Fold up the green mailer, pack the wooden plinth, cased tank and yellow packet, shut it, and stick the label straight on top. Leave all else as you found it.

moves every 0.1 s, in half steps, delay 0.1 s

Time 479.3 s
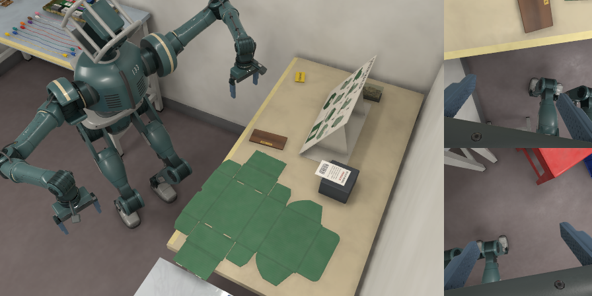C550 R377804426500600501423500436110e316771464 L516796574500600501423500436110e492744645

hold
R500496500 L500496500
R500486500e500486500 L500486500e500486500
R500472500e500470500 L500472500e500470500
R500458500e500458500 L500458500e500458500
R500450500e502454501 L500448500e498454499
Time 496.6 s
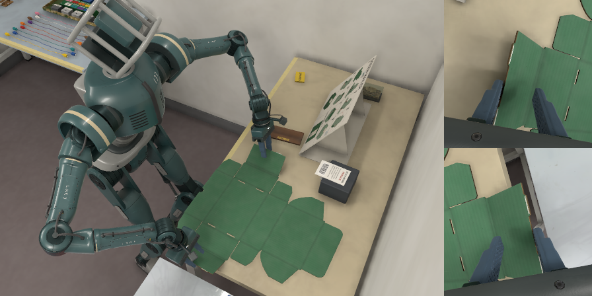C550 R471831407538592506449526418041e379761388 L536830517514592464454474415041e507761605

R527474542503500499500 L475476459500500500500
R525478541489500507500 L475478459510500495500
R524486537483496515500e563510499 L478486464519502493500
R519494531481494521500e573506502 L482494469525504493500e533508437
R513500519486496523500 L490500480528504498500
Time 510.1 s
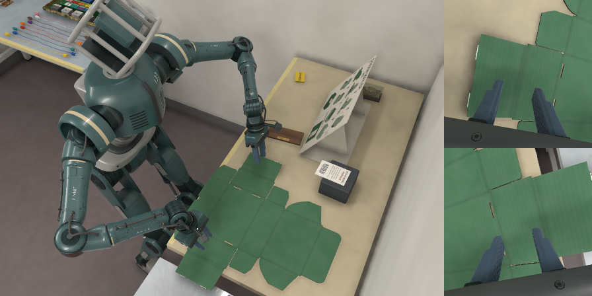C550 R477826418532595504449520416040e391764388 L530825505513595471452480415040e513763594

R486496477498496520500 L514494523518502508500
R471490453503498516500 L529490547512502510500
R461492437507498513500 L539492563509502511500
R459496445508494513500 L531498562508504513500
R453496489507496511500 L487498548505504510500
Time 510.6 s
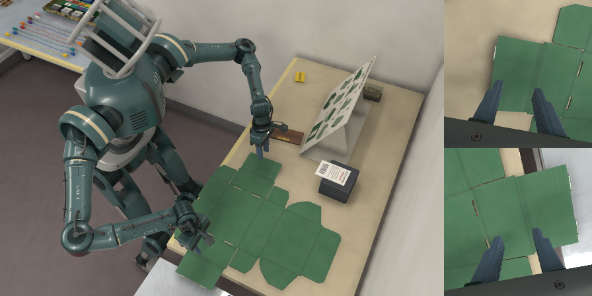C550 R473825411515599503449510414040e393762388 L534823512506599485450490414040e514761592

R446492539506498506500 L440496531502502507500
R440492569505498504500 L412496520502502507500
R447498574505500506500e479494500 L410502511502502507500e493496517
R463516576504500508500 L415518498504500508500
R480534577 L423534484505500506500
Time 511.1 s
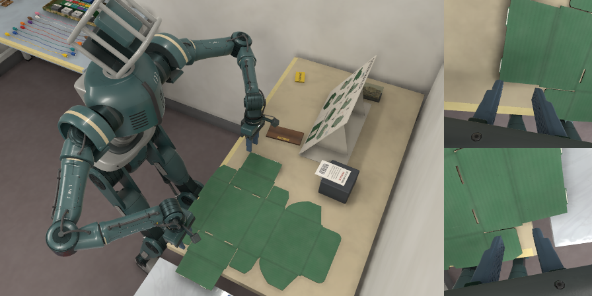C550 R459824421508599509450512414040e386760387 L518823520497599488449489415040e511759599

R492546577501498504500 L427546473505500504500
R496546572501500504500 L434546469503500503500
R498528546501500504500 L458528480
L485510493
hold
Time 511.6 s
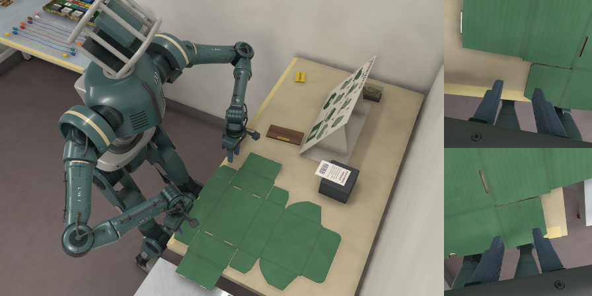C550 R456833437504600509451510414040e393767390 L503833514495600492449490414040e512767592

R500500500 L500500500
R502500494503500499500 L499500491500500500493
R503498470508500494500 L494496454491500503500
R506494441516500490500 L486492412482500505490
R508492429521500488500 L483490390477498507500e512524435
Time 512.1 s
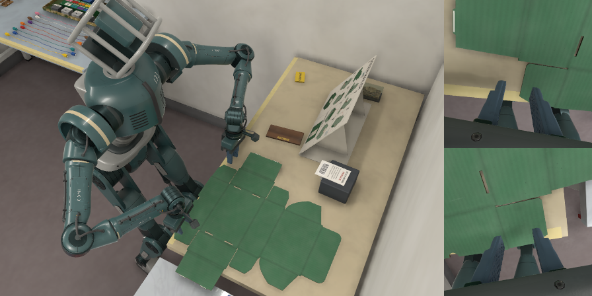C550 R457832435506599511451513414040e390766389 L502832511494599489449488415033e513768590

R508492427521498488500 L480488385475498507494e512520430
R508492427521498488500 L482488385475498507500e505524432
R508490427521500488500 L481488387475498507495e498528432
R508490427521500488500 L481492389475498507500e496528434
R508492427521498488500 L481494387475498507500
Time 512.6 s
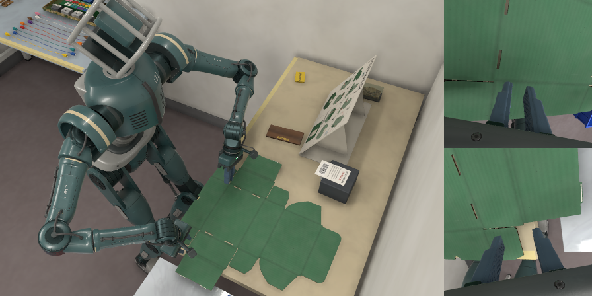C550 R459830416516594530454534418040e378760388 L498830481489594468452467419016e515774572

R508490429521498488500 L477500388477500507500
R508492429521500488500 L474506391479502508500
R512506437523500486500 L469510394479502508500
R514522448526498485500 L469514394479502508497
R515538465526498485500 L467518393479502508500e467524426
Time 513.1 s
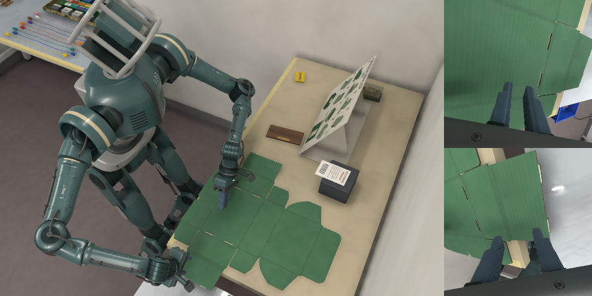C550 R462829397526584548459555427040e378761388 L493831452483585450454448428016e511782553

R515548480526500485500 L466518395479502508500e462520427
R516554488526500485500 L466518395479502508500e457518425
R515550492523500486500 L468520404481502507500
R516532503513500492500 L479530435488502505500
R514512515 L491538470493500502500
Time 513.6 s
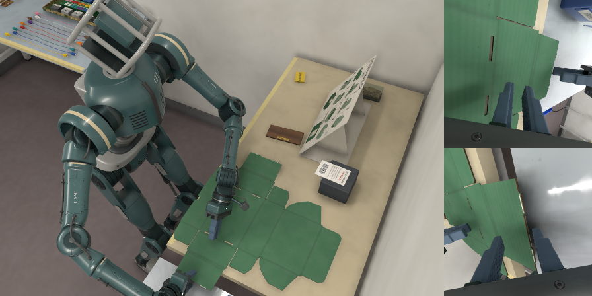C550 R466842392536564568469577444040e390774393 L484837422476572435457432440013e499788530

R512502521 L500528494
R509498518
R503488509 L501506503
R501474503495500503500
R503462503490500505500
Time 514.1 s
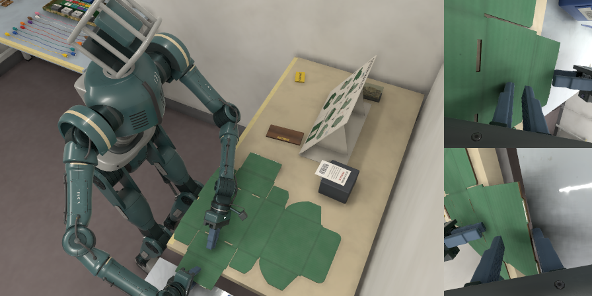C550 R468840396536564567469577444040e389773392 L483841420476571433458430442012e497790530

R506458508485500508500e480462483
R508456515479500512500e485456483
R512458523474500515500
R518462531468502515500
R521470538467504513500
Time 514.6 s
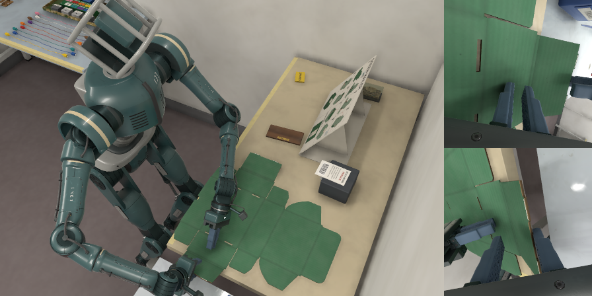C550 R470831398530577556463564433040e385765389 L483840420476570433458430442012e497790530

R525478541465506512500
R524486543463504511500
R524492543463504511500
R520496536465504512500
R514500523469502511500
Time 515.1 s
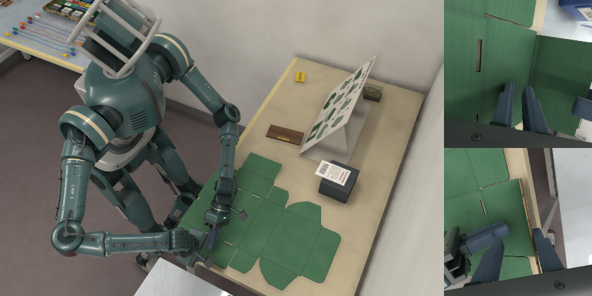C550 R475825409522594526455534417040e390760387 L483841420476570433458430442012e497790530

R505502506473500512500
R488496477482500511500
R473488452489500507500 L502500507503500499503
R464492436 L507478525507500498500
R459498443501500504500 L513456552514500496505
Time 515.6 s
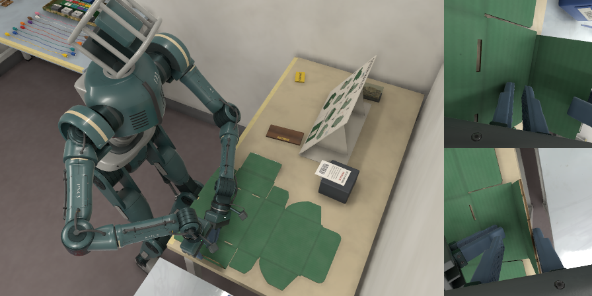C550 R474824405513599505452511413040e392758387 L483840421476571434458431441015e499789531

R449498490505500506500e459482496 L519456579519498493500
R438494543505498506500 L521474599521498492503
R437498574505496506500 L522484608524498491500e544472566
R445506581505496506500 L524486610526498491504
R463518570505498506500 L524486610528498492500
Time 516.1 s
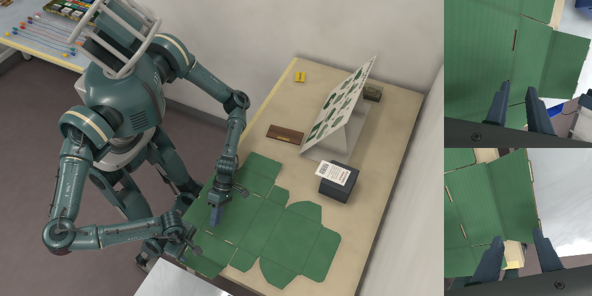C550 R459823410509599508453511412040e383755386 L488831443482583447455445429026e510783547

R482526557503500505500 L523488612528498492503
R493530548501500504500 L523492614526498491500
R499530544 L523500614526498491504e521470565
R497528543501500503500 L523506614526500491500
R498526539501500503500 L523510612525500493503
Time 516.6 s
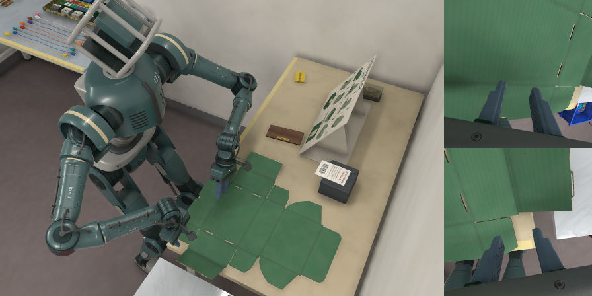C550 R455829423506599509453511412040e385759387 L492829469488593465454464419033e515777561

R498516525 L523514614525502493500
L521516612525502493504
L521516612523500493500
L522516603521500494500
L514510567514500496500
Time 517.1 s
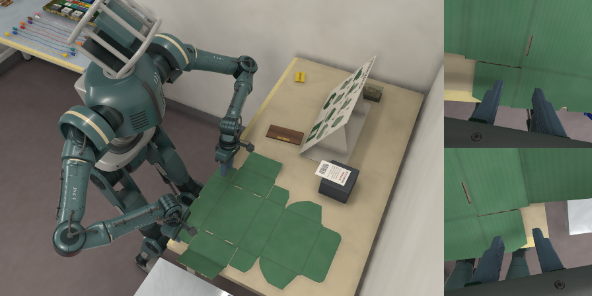C550 R455833429505599510453511412040e388762388 L498831499494599486452484414040e515771579

hold
L499500502502500501500
hold
hold
R502532507499500502500 L502532501500502500500e499504496
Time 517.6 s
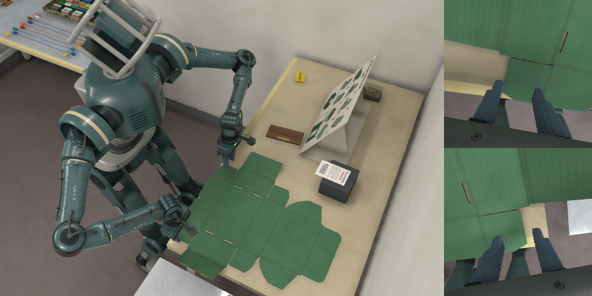C550 R455833429505599510453511412040e388761388 L499833508495600492452490413040e514770585

R504560514 L504560501
R503556511 L504556501
R503530505 L502532501
R500512500 L500512500
hold
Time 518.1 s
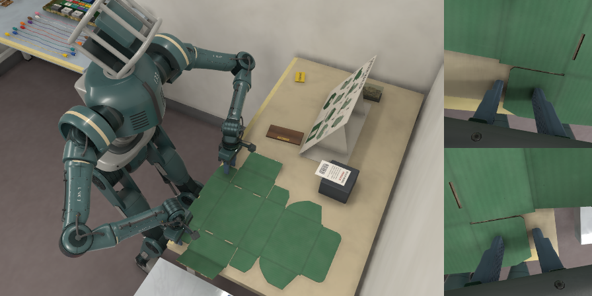C550 R455842430504600509453510412040e391766389 L500842508495600492451490413040e513772584

R499508502
hold
hold
R502506507 L497504495
R505504512 L495502490
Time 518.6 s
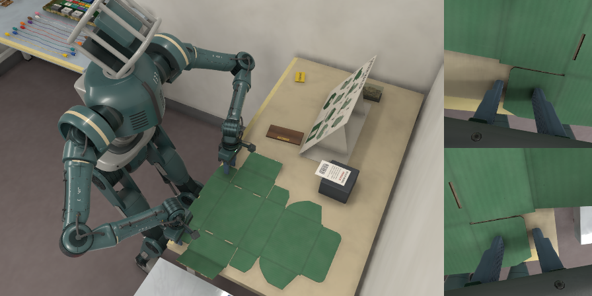C550 R455842431504600508453509412041e391766389 L500842508495600493451491413041e513773584

R508502515 L492502485
R509502518503500497500 L490502484496500499500
R505500510497502484500 L493500489490500486500
R503498509488502471500 L495498494483500476500
R504498508484504465500 L495496494478496470500
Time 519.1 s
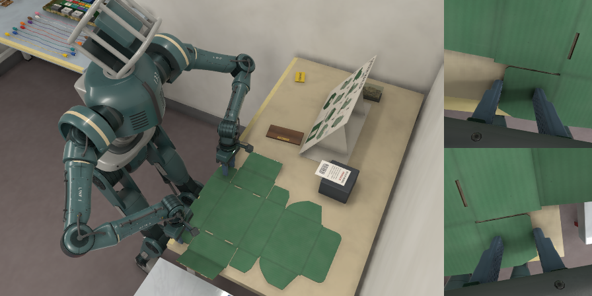C550 R456842432512599502453508412042e390767390 L499842506505599489450493414042e513774583

R503494509487506467500e470498501 L495494494477494472500
R504490508495506475500e477496501 L494488492481492481500
R504484508500506485500 L496482492487492494500
R507472511502504492500 L495470490492496499500
R508460515 L492460487
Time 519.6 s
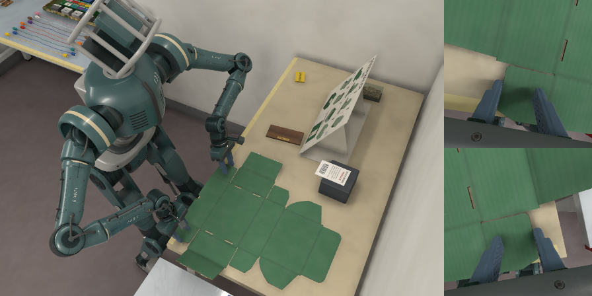C550 R456840432529596494450510414042e384767390 L499840506521596480454491412042e510775587

R510454520 L488454479
R513456525 L484456476
R512470521 L486468477
R508488513
R497514495 L503514503e499496510
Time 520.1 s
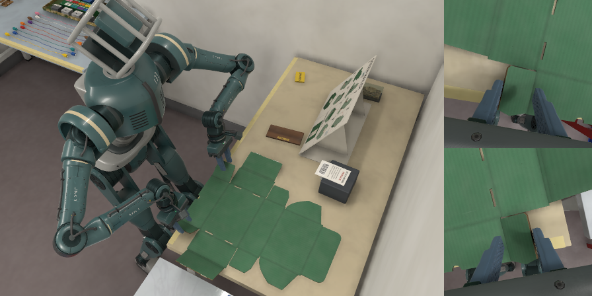C550 R458830436530595495450511414041e387765389 L497830502521595479454491412041e512774583

R488536479 L512538521e492496531
R482548469503500497500 L518548531495500503500
R484546472508500494500 L516546530492500504500
R491530482513500492500 L509530518487500507500
R499514497518500489500 L502514501482500511500
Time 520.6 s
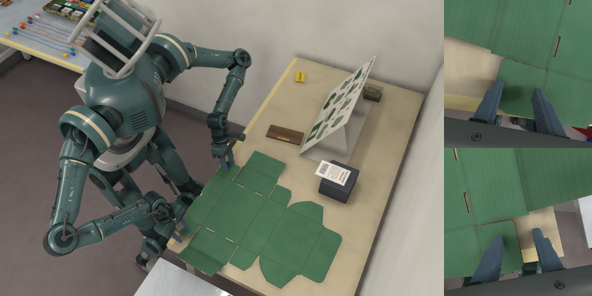C550 R455840431532595499450516415040e381765389 L500840508519595474454486412040e510773591

R507498511523500488500 L495498488477500514500
R511488518523500488500 L489490482477500512500
R511476518515500492500 L489476482485500508500
R508462515506500495500 L490462484
R512452521 L488452477
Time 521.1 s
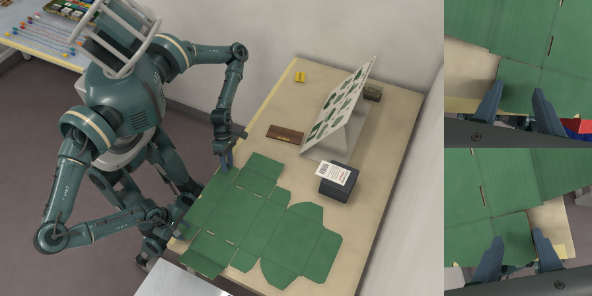C550 R457837434540591514452534419040e375762389 L498837505512591459456468416040e507771598

R519450533498500499500e529496495 L481452467
R527462546494500498500 L475460454500500494500
R533478555489500496500 L469476446502500488500e521528421
R534496559487502496500 L466494443502498486500
R531508554485502493500 L469510446502496486500
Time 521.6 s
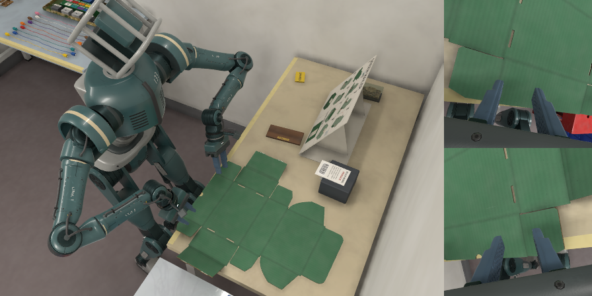C550 R464828446543590507453529417040e388767390 L491828492518590460454472416040e512776582

R527520546488502492500 L471520453500496485500
R523528539490504493500 L475526459498496487500
R518532531487504494500 L481530467500498487500
R514532528485504493500 L485532474502498486500
R509528518485502493500e528530524 L490528484503496484500
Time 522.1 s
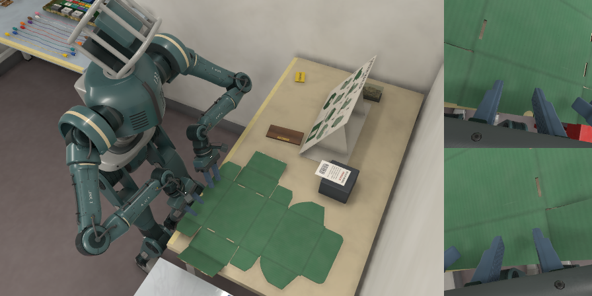C550 R469834455548588497452523415040e398778395 L486834483529588462453478414040e509785568

R505522510487502494500e521522519 L493522489501496484500
R503512503485502493500e516516516 L497514495500498485500
R499502502485502493500 L500502500502498486500
R494482492485502495500 L505482510503498484500
R489466482487502496500 L509466518503498484500e509490492
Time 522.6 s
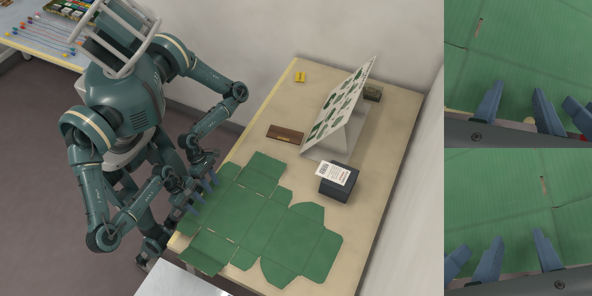C550 R470837457553583485452515414040e404784400 L485837481542584465453487413040e506790561

R486460472485502493500 L516460528501498484500e515482505
R480466464485502493494 L521466538503500484494
R469484452483498495500 L526484550504502482500
R463502446480496496485 L527502559506502481487
R469518459482500496500 L521520546505500483500
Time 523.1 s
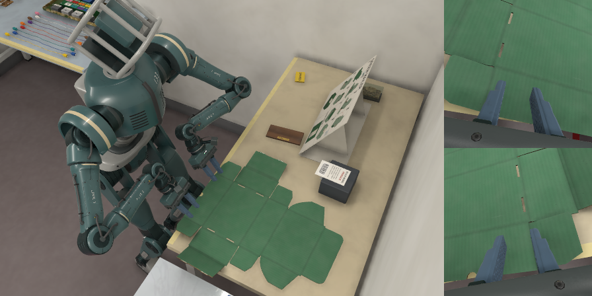C550 R465830448557578473452505412030e399781397 L490830491554577466451497413030e509786564

R483526476487504496500e485504501 L512528527502496486500
R493520487 L507520511
L503508503501498498500
hold
L498500499
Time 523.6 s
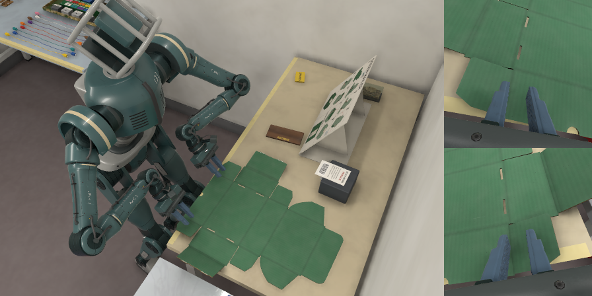C550 R461834443559574467451499413024e394780396 L492834496561573469452502412024e508787569

R500500500502500501505 L502498501499500502505
R498498493514500502500 L512496510496502513500e513474531
R494492486526500504507 L521494521492504525504
R491488481532500506500 L525490527490506531500
R491486482532498506505 L525488527490506532505
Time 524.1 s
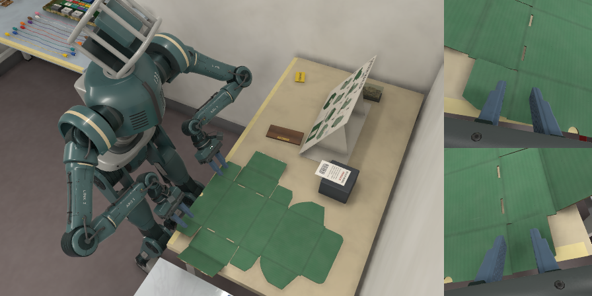C550 R461833441557579476451509413034e390776394 L495833499551579465451493413033e510782576

R491488482532498504500 L526488525490506531500
R491488482534500505504 L525488527490506531505
R491488482534500506500 L525490527490508532500
R491492482534498506500 L523492526490508532500
R490504480532494504500 L522502524488506532500
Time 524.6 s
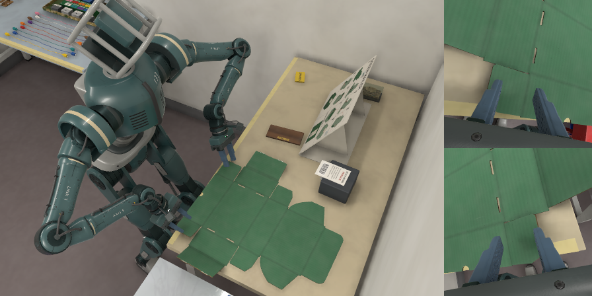C550 R458829436552585501450532419043e376762389 L502830506525586455452470417043e509766598

R490516480533494502500 L518516523488508530500
R490536484532494500500 L514538517487508527500
R495548490528494498500 L508550509486506525500
R502538501517496499500 L499538497491504516500
R508516513 L492516487
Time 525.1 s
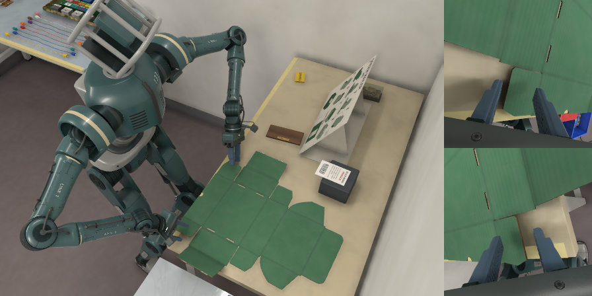C550 R457837432551582527454552428043e369756389 L505838511501582443458449425043e505759608

R510504522 L485502481
R512498523 L486498479
R516492524497500501500 L484494476503500499500
R517488524494500505500 L485488474508500496500
R517482526489500507500 L483480474511500493500e520508462
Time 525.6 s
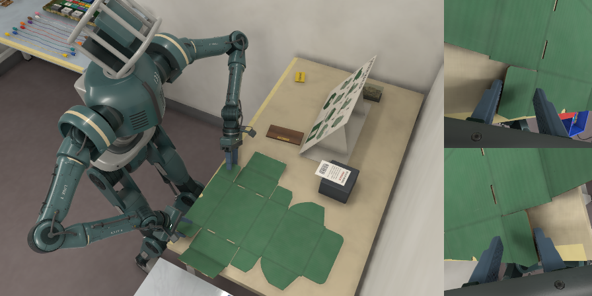C550 R459837437550582526453551428043e373759389 L502838506501583445458450424043e507762604

R516476528484498510500e546508494 L482474471513500492500
R518468529484500510500 L482468471516500490500
R520464529484500510497 L482464469516500488496
R519470531481500507500 L481470469515500486500
R519478531479500502500 L479478466512500483500
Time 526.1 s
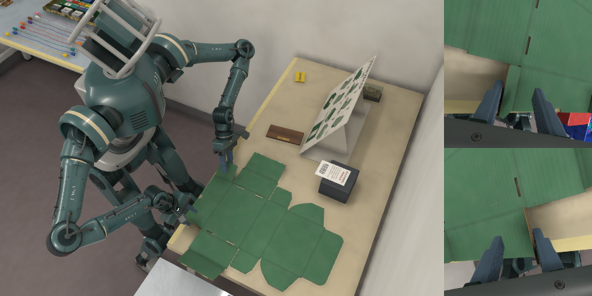C550 R464830445543589515450537422041e384762388 L498830498508590456454465419040e513764593

R522492536482502498500 L476494463507500483500
R527504542485502495500 L475504459503498484500
R527518542487502494500 L473518460500496485500
R524526537488504492500 L474526462498496487500
R519530531488504492500 L479530468498496487500e490536446
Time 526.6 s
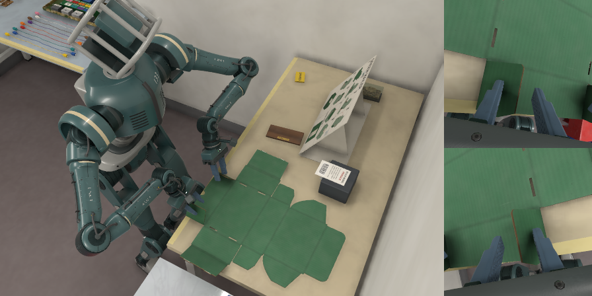C550 R470830455546589500450526418041e401771392 L492831488522590461451476416040e516771575

R517532526487504494500 L483532474500498485500e489530450
R511530518487502496500 L491530482501498484500e488526458
R505524510485502495500 L495524490500498485500
R503514505485502495500 L497512495500498485500
R500502500487502496500 L500502500503498484500
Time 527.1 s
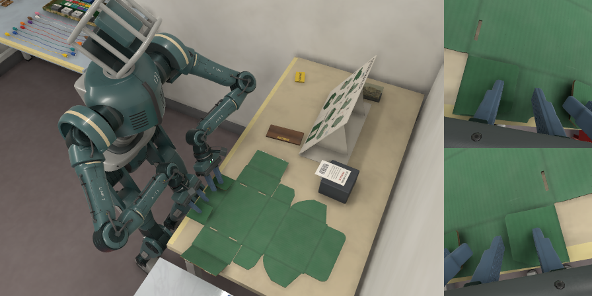C550 R473837460551585486449517416040e411781401 L489838483536585463449485415039e513780562

R494484492487502494500e512496502 L504484508503498484500
R489466482485502493500 L509466518500498485500
R484460472485502495500 L516460528500498485500
R478466464485500495494 L524466537501498484494
R468484454483498495500 L529484549504500482500e511480533
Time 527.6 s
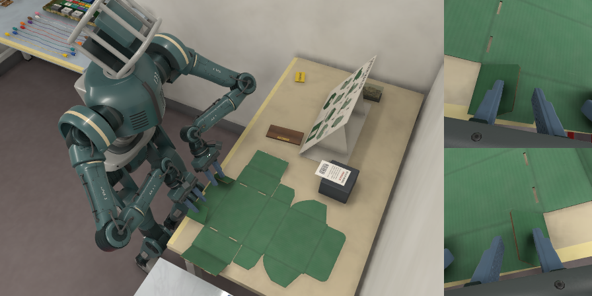C550 R471831455554580476448510415039e412780400 L491831487547581465449492414039e513779561

R461502450480498496489 L530502558506502481486e508482542
R468518461482500496500 L523518547505500483500e499496531
R483526476487504496500 L514526528502498486500e494510513
R493520487 L507520511
L501508503501498498500
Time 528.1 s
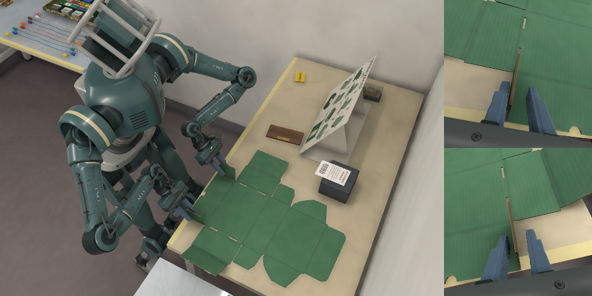C550 R464833446558574465448500414024e404778397 L496834498559574467448503414024e514777569

L500500500
hold
R502502501500500500476 L502500501500500500476
R511500506 L508500502
R518500510500498500500 L511500504500498500500
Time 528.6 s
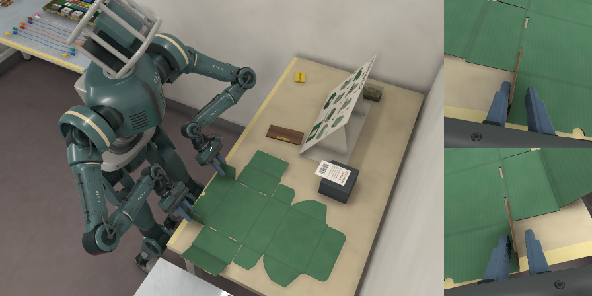C550 R464834446558574465448500415016e404778397 L497834498559574468449503414017e514778569

R515500507 L510500503
R506500502501500503500 L506500500501500503500
R506496495508500515500 L505496497508500513500
R511492493514500528500 L508492494517500524500
R513492492519500533500e517460485 L511492493521500532500
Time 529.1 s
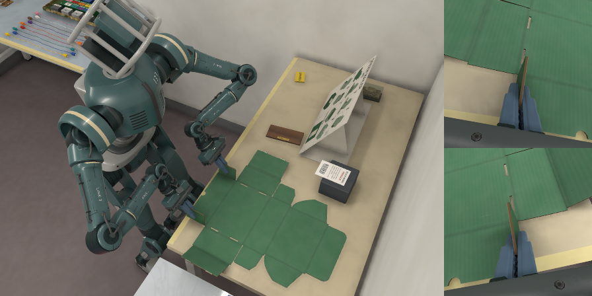C550 R467833447553579468449500414003e406778397 L499833498554579471450503413002e515776570

R513492492521502534500 L513492493521500534500
R511494493522502536500 L510492495521500534500
R510494495522502536500 L509492497522500536500
R508496496520500536500 L509494497522500536500e512470489
R509498497520500536500 L509494497523500534500
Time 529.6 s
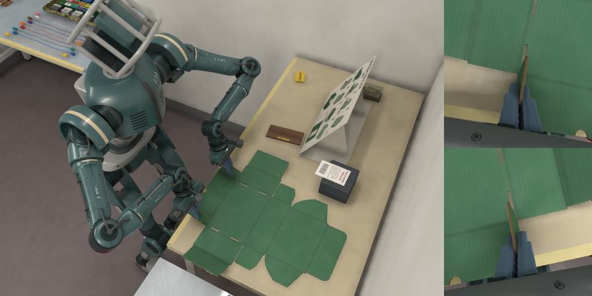C550 R470830445526595485449500414003e410769394 L502831496526596487450502413002e518768570

R509500497520500536500 L509496497523500534500
R510500495522500536500 L509498497522500536500
R509502497522500536500 L508498496520500536500
R509504497520500536500 L508500496521500534500
R509506497520500536500 L510502495521500534500
